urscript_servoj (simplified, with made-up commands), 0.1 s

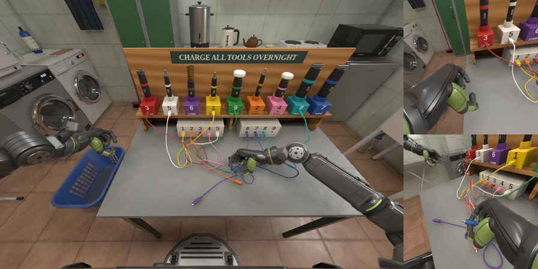R joints 25 58 -37 115 100 -52 6, 364 -120 79, -39 57 -72, 80 60 4, 1, tips 17 34 107, 19 53 109, 6 45 63, -10 42 56, -22 41 51. L joints 74 94 -82 125 66 -39 67, 431 333 146, 16 -44 -88, -96 -28 -3, 17, tips 17 -24 106, 17 -69 108, 7 -43 74, -10 -40 66, -21 -40 59. Torso joints 386. Base. Head 0 46. Camera 101 1 557, 70 0 -72, 0 -100 0
right: servoj([0.4349, 1.0116, -0.6509, 2.0128, 1.7499, -0.9074, 0.1060])
right: rq_move(253)
right: set_thumb([0.017, 0.034, 0.107])
right: set_index([0.019, 0.053, 0.109])
right: set_middle([0.006, 0.045, 0.063])
right: set_ring([-0.010, 0.042, 0.056])
right: set_little([-0.022, 0.041, 0.051])
left: servoj([1.2896, 1.6396, -1.4331, 2.1859, 1.1589, -0.6833, 1.1763])
left: rq_move(211)
left: set_thumb([0.017, -0.024, 0.106])
left: set_index([0.017, -0.069, 0.108])
left: set_middle([0.007, -0.043, 0.074])
left: set_ring([-0.010, -0.040, 0.066])
left: set_little([-0.021, -0.040, 0.059])
set_torso([0.386])
set_base([0.000, 0.000, 0.0000])
set_head([0.0005, 0.8011])

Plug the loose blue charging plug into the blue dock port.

right: servoj([0.4731, 0.9784, -0.6492, 1.9467, 1.8345, -1.0144, -0.0029])
right: rq_move(255)
right: set_thumb([0.021, 0.055, 0.092])
right: set_index([0.025, 0.029, 0.090])
right: set_middle([0.006, 0.045, 0.062])
right: set_ring([-0.011, 0.042, 0.057])
right: set_little([-0.021, 0.041, 0.052])
left: rq_move(209)
left: set_thumb([0.016, -0.024, 0.107])
left: set_index([0.017, -0.070, 0.108])
left: set_middle([0.007, -0.044, 0.073])
set_base([0.000, 0.000, 0.0006])
set_head([-0.0017, 0.7997])
